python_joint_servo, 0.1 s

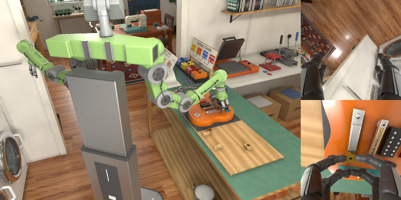R joints 39 14 32 66 132 131 44, 482 -526 82, 10 -9 -99, 66 75 0, 19, tips 19 -17 131, 18 18 131, -18 6 130, -18 -6 130. L joints 77 38 43 42 162 125 62, 331 792 304, 49 23 -84, -87 19 -45, 126, tips 18 74 147, 18 -74 147, -18 -74 147, -18 74 147. Torso joints 795. Base. Camera -885 -552 966, 79 31 -52, 33 -94 -5
right.servo_j([0.686, 0.248, 0.565, 1.144, 2.303, 2.290, 0.770])
right.gripper.move(0.019)
right.move_thumb(0.019, -0.017, 0.131)
right.move_index(0.018, 0.018, 0.131)
right.move_middle(-0.018, 0.006, 0.130)
right.move_ring(-0.018, -0.006, 0.130)
left.servo_j([1.337, 0.662, 0.757, 0.739, 2.821, 2.182, 1.076])
left.gripper.move(0.126)
left.move_thumb(0.018, 0.074, 0.147)
left.move_index(0.018, -0.074, 0.147)
left.move_middle(-0.018, -0.074, 0.147)
left.move_ring(-0.018, 0.074, 0.147)
torso.move(0.795)
base.move(0.000, 0.000, 0.000)

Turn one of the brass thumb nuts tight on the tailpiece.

right.servo_j([0.667, 0.280, 0.512, 1.167, 2.207, 2.328, 1.220])
right.gripper.move(0.004)
right.move_thumb(0.018, -0.003, 0.122)
right.move_index(0.020, -0.005, 0.117)
right.move_middle(-0.018, -0.014, 0.116)
right.move_ring(-0.018, 0.014, 0.116)
left.servo_j([1.336, 0.660, 0.758, 0.740, 2.819, 2.183, 1.076])
base.move(0.000, 0.000, 0.001)
